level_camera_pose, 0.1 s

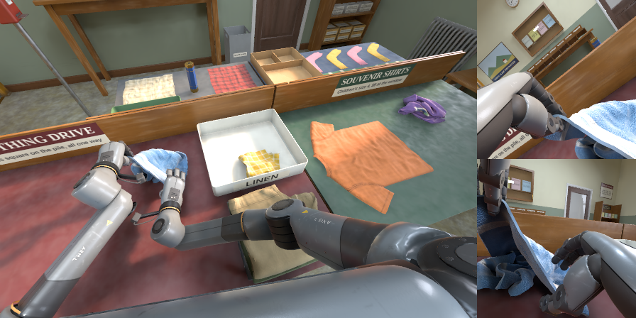R -270 621 359, -45 66 60, 34 -49 80, 54, tips 17 11 124, 27 82 125, 6 82 125, -16 82 121. L -377 510 393, -16 87 47, 26 50 -83, 0, tips 15 -39 124, 24 -51 125, 6 -52 126, -13 -48 121. Base. Head -8 53. Camera 675, 0 80 60, 100 0 0
R432655340455566560534451580054t500500500i500500500m500500500r500500500 L406628348484587547526550417000t500500500i500500500m500500500r500500500 B500500500 E500500

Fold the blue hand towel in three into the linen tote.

R433655344455566560533450580054i500501500m500501500r500501500 Lt507463482i498521490m500512494 E499500
